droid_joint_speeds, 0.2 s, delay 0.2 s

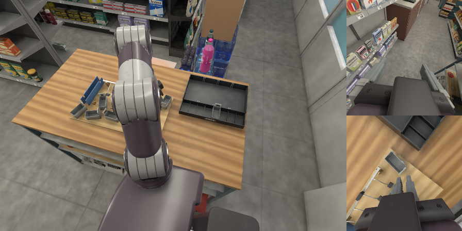R joints 67 31 38 86 -34 23 97, 173 -586 984, -17 -17 -97, -72 69 1, 14. L joints 64 -5 37 133 -60 -52 15, 337 411 1183, 85 19 -50, 21 -98 0, 94. Torso joints 850. Base. Head -75 58. Camera -42 -68 1711, 14 -51 -85, -97 -26 0

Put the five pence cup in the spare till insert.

[-0.56, 0.24, -0.12, -0.35, 0.32, 0.45, 0.67, 0.85, 0.00, 0.00, 0.00, 0.00, 0.00, 0.00, 0.00, 0.00, 0.000, 0.000, 0.000, 0.00, 0.00, 0.00]
